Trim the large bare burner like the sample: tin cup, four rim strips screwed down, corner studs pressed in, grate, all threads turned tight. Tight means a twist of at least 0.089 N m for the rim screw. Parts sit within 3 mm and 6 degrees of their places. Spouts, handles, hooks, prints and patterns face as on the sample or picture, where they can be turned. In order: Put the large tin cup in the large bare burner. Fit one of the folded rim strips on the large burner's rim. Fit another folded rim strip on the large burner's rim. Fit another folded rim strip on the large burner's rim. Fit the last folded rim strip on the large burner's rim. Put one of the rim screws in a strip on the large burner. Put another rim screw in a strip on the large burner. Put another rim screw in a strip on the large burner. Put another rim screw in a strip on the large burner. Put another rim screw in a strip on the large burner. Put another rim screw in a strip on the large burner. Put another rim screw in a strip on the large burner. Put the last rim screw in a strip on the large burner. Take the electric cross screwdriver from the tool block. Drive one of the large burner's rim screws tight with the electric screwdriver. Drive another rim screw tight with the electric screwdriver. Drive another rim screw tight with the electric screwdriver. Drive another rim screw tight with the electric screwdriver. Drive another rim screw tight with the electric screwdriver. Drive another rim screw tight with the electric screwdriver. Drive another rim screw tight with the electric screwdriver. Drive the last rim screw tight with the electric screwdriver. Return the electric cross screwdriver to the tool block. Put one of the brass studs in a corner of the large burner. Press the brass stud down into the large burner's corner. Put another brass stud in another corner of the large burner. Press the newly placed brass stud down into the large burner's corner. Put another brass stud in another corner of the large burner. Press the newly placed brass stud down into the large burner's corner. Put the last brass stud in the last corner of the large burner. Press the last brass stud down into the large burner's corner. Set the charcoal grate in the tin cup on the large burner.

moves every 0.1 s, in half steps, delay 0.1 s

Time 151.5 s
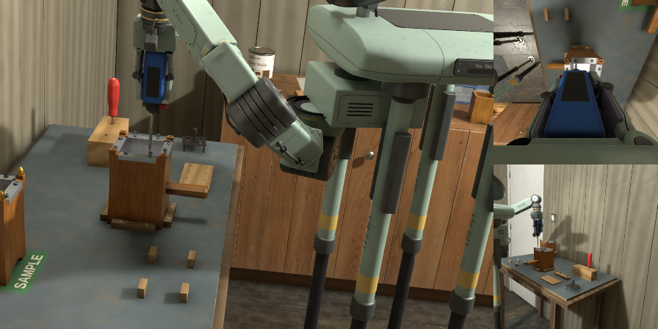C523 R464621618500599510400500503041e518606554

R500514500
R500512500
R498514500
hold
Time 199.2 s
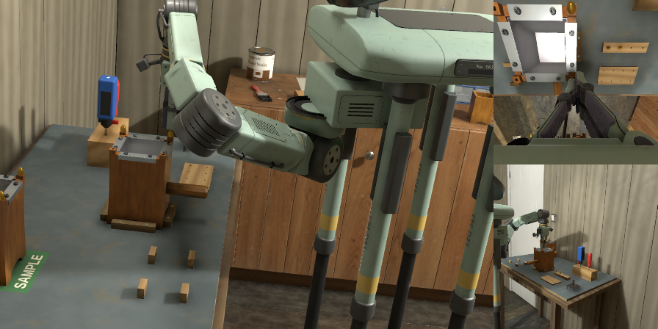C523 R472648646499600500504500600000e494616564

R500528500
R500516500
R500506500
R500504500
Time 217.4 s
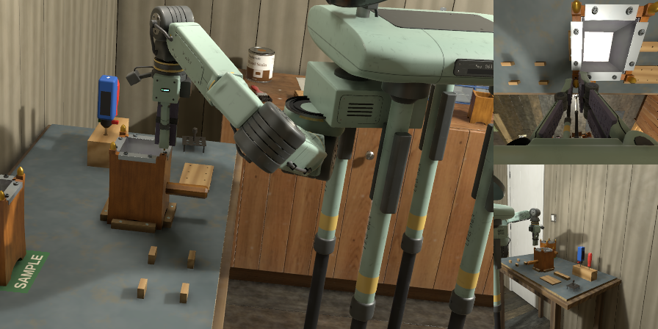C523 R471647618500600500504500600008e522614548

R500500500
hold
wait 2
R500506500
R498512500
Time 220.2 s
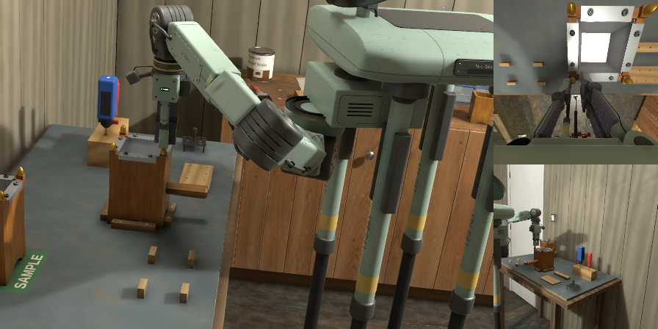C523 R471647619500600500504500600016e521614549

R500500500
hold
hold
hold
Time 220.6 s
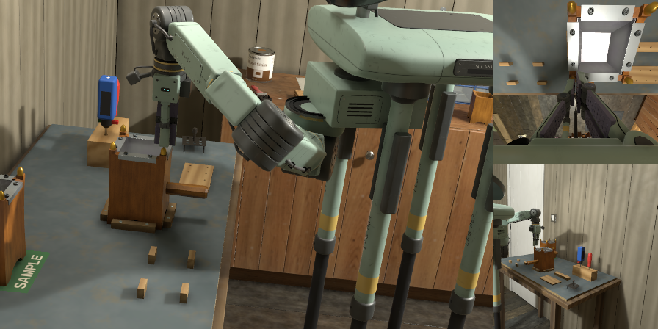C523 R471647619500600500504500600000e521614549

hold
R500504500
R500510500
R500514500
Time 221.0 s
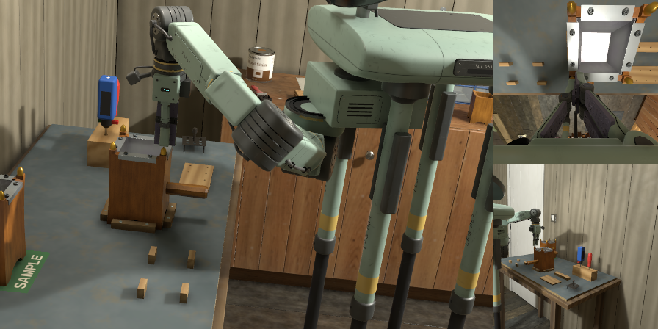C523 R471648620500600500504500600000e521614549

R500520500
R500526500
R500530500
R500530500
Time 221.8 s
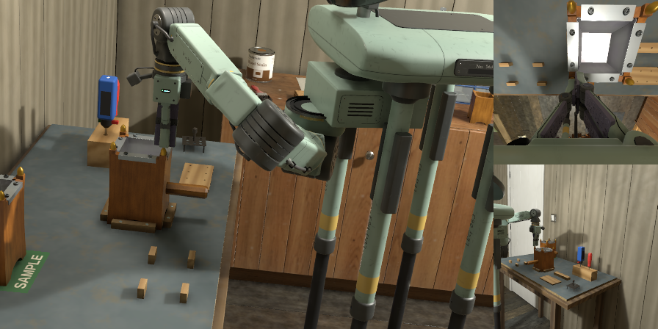C523 R471648620500600499503501600000e521614549

hold
hold
R500490500
R501476504500500500530
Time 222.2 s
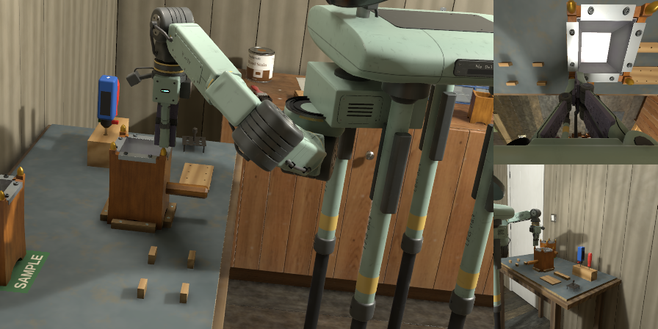C523 R471647620500600500504500600000e521613549

R504470528
R505472556500498500500
R506486582e457462542
R509500602500496500500e428480550
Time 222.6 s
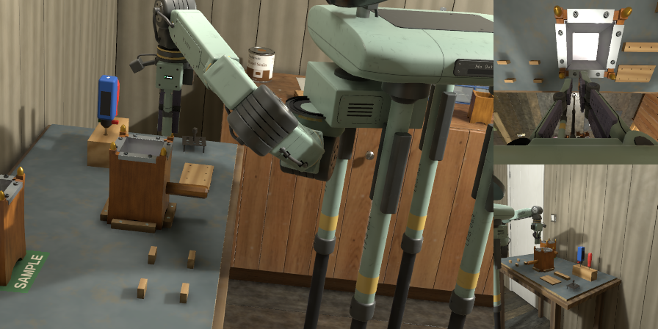C523 R472642630500600500503500600020e515606555

R512508609e406498556
R510508610502496500500e403504565
R509512606e406510570
R511516605502498500500e417504577
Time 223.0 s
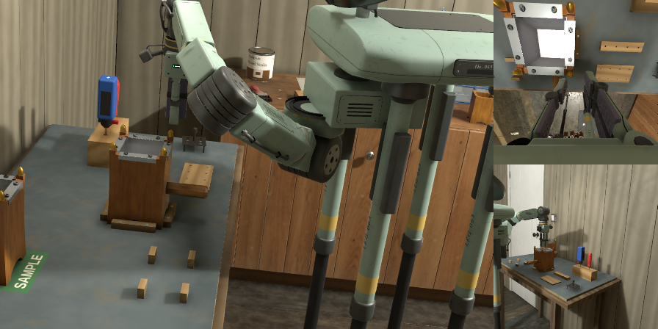C523 R474644653500600500500500600030e495606569

R511524605502498500500e420508585
R509532606502496500500e419522591
R509538604502496500500e427526592
R509538600e443516592
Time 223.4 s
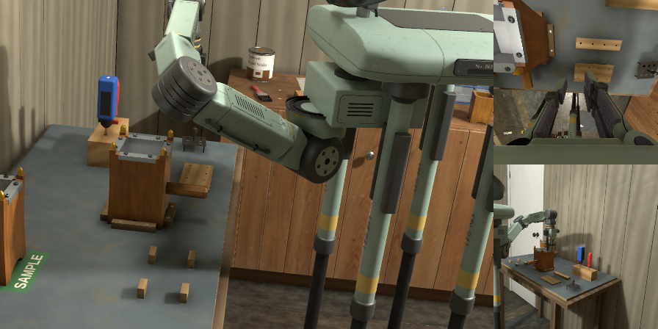C523 R476650676501600499498501600030e478609588

R509538602502496502500e444526598
R509540604e452526601
R509542602502496500500e468514597
R509540602e480504595
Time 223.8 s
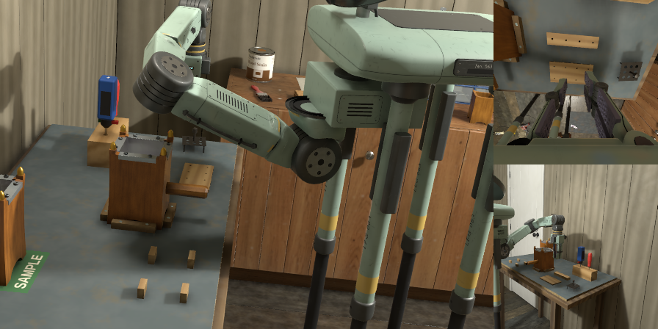C523 R478659698501600499495501600030e469613610

R509538602502496502500e486504597
R509540602
R507540602502498502500
R507540600502496500500
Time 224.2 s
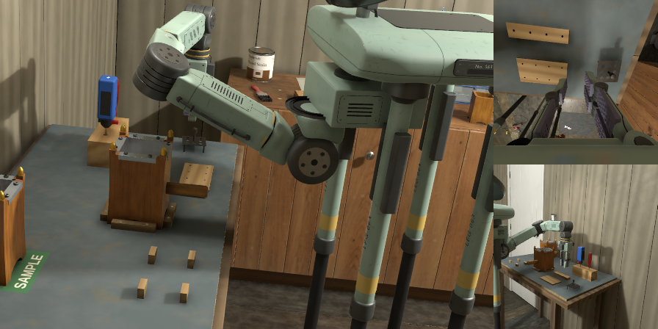C523 R481667720500600499493501600030e466614631

R506538596
R507536586502498502500
R503530556502498502500
R500524528
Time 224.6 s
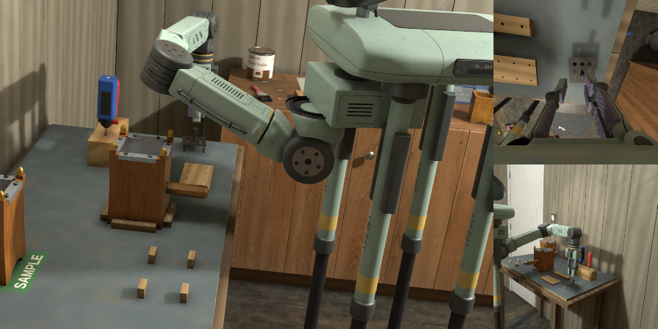C523 R483674737500600499491501600030e468617648

R495514511
hold
R500500500
hold
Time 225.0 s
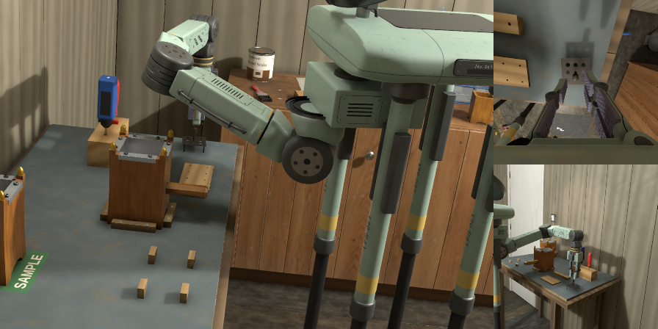C523 R482676739500600500491500600030e468618649

hold
hold
R498510498
R498520498500502500500
R498528498
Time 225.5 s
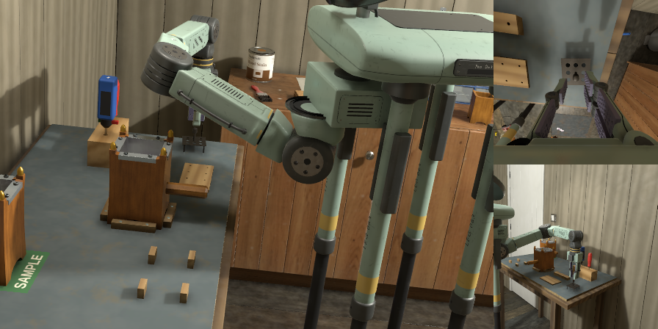C523 R482678738500600500491500600030e467619649

R498530498
R498528500
R500522500
R500512500
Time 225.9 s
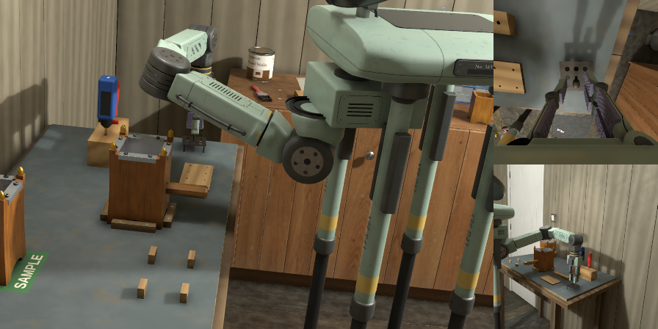C523 R482684738500600500492500600030e466622649

hold
R500502500
R500500500500500500470
R500500500
hold
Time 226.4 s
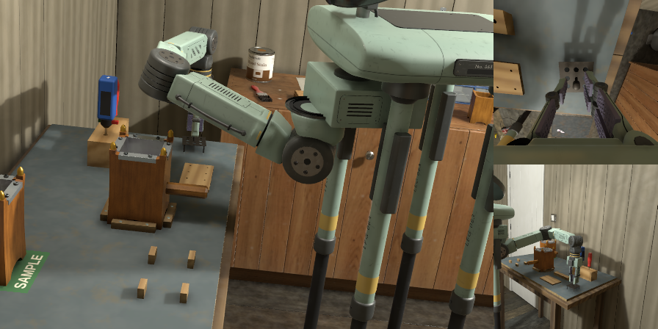C523 R482685738500600500492500600024e466622649

hold
hold
hold
hold
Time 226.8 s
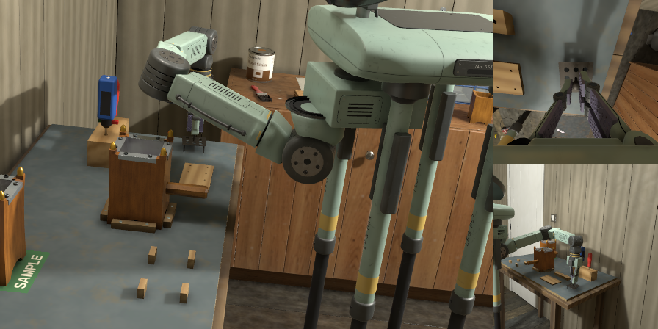C523 R482685738500600500492500600011e466622649

hold
hold
hold
R500486500
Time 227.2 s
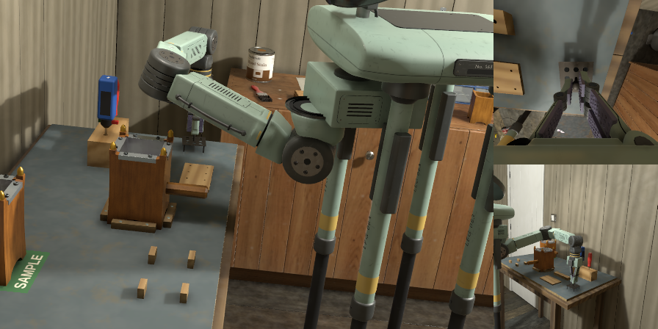C523 R482685738500600500492500600010e466622649

R499470496
R495450478
R490436457500502500500e499476458
R485438433
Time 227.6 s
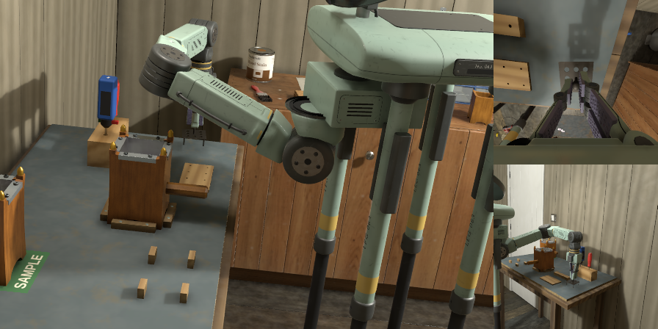C523 R481675734500600501492499600010e467618644

R481446416
R478448406498504500500
R478450408
R478450406498504498500
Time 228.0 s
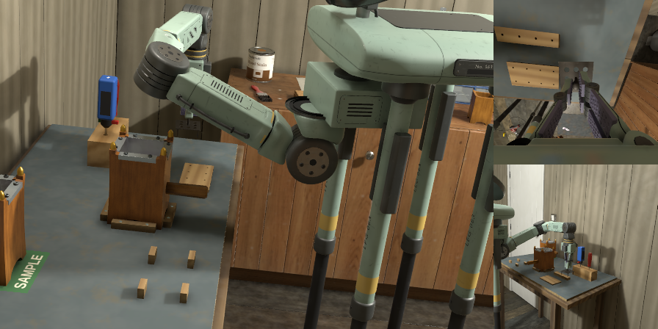C523 R476664715499600501494499600010e467613625

R480452408
R480452406498504498500e513496414
R478452408e516500417
R478450406498504500500e520500419
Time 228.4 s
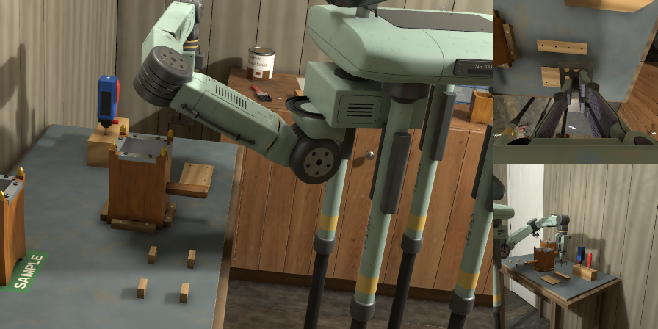C523 R472653695500600500497500600010e470611606

R478450404
R478450404
R478452406500504498500
R478452408
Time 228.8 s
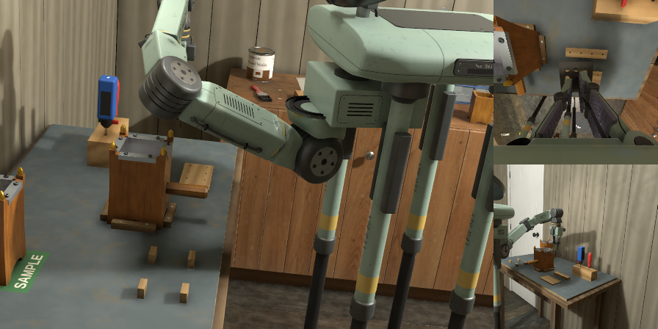C523 R468642675500600501499499600010e476612589

R478454408498504500500
R477462402e550490433
R477472400498502500500e552496433
R475484396500502500500e558500430
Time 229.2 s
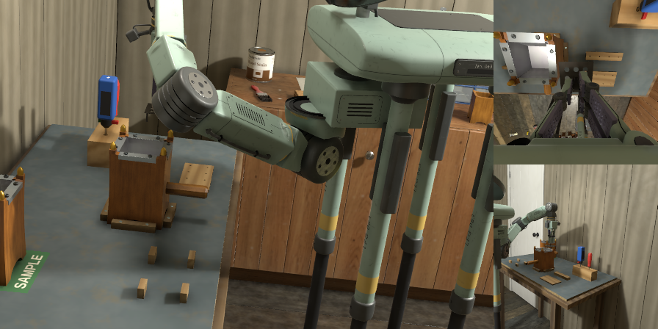C523 R463634654499600500501500600010e486611575

R475496396500504498500e564498433
R478508406e567492441
R482516420498502500500e556500451
R490522453e530510470
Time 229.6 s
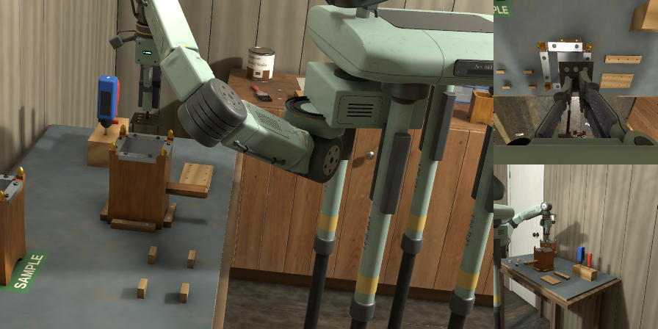C523 R459635634500600500503500600010e499611562

R496526484e508514487
R498518500
R500506502
hold
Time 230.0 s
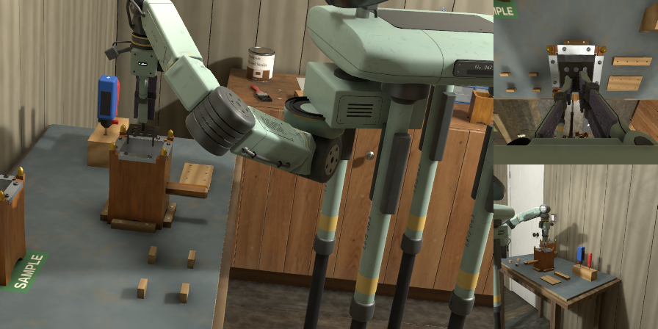C523 R458639632500600500503500600010e500613560

R500500500
hold
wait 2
R500510500500502500500
R500522500500504500500
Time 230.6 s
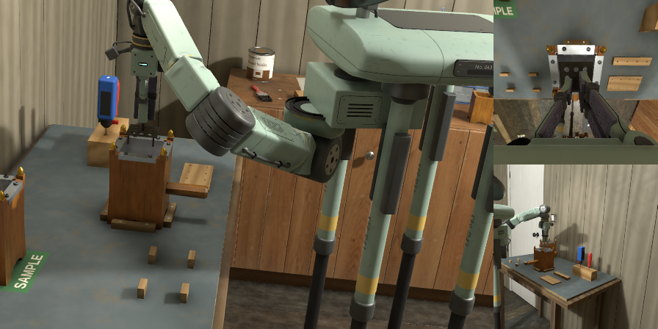C523 R458639632500600500503500600010e500614560

R500540498
R502554498
R500560500e510514485
R500556500e519496488
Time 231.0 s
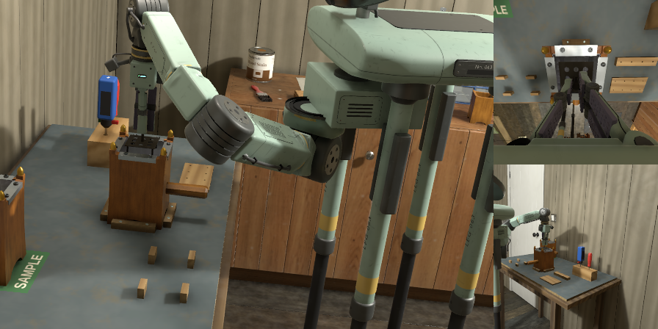C523 R458649632500600500505500600010e501618557

R500540500e515494492
R502528500
R500518500
R500512500500500500514
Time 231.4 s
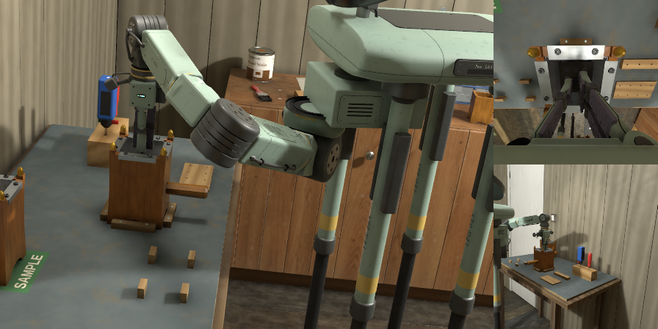C523 R458657632500600500505500600010e503618556

R500506500
hold
hold
hold
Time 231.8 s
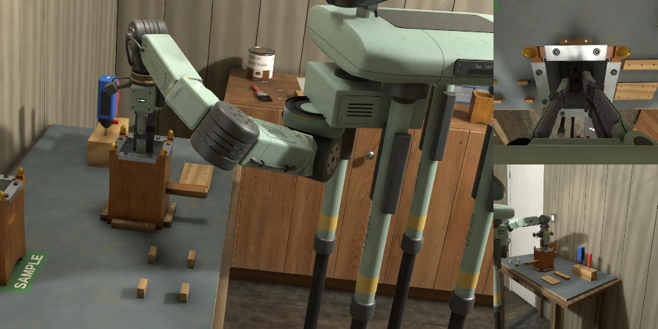C523 R458658632500600500505500600024e503618556

hold
R500490500
R500478500
R500456500
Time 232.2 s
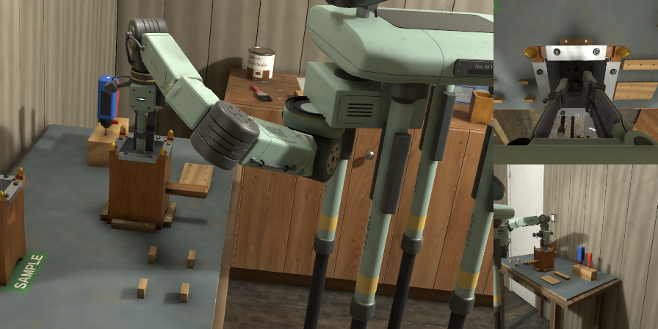C523 R458656631500600500505500600024e503617556

R500436500500500500536
R500420500
R500414502
R500420500
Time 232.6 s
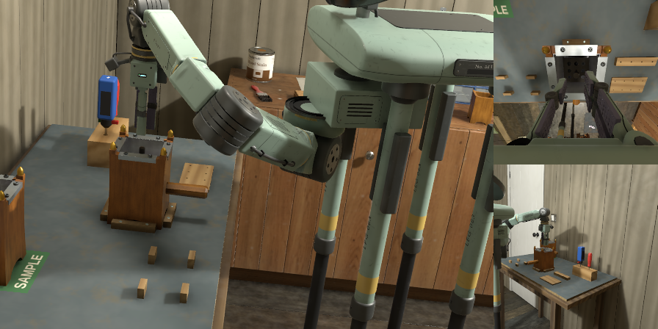C523 R458640632500600500505500600038e504610560

R500428500
R500450500
R500470500
R500488500
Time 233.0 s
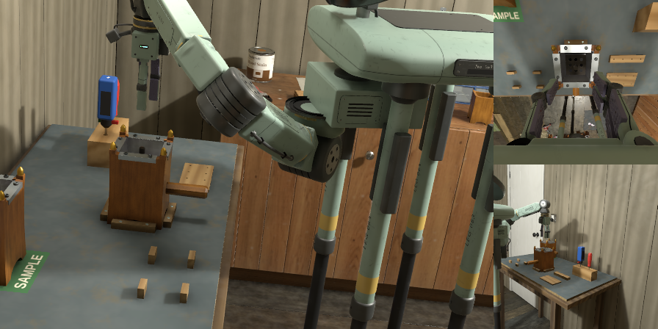C523 R458629632500600500505500600060e504604563

hold
hold
hold
hold
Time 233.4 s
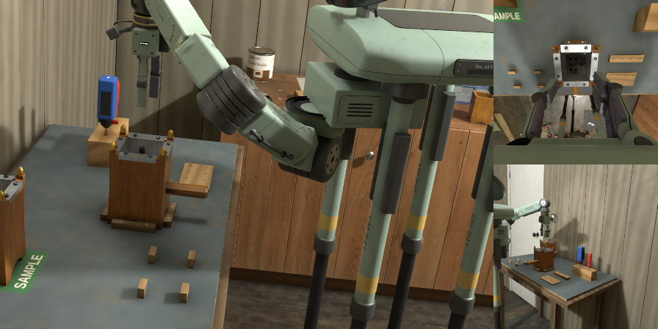C523 R458628632500600500505500600060e504604563

hold
hold
hold
hold
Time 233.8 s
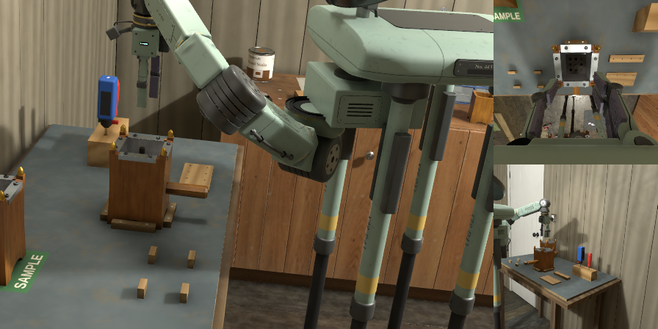C523 R458628632500600500505500600060e504604563

done
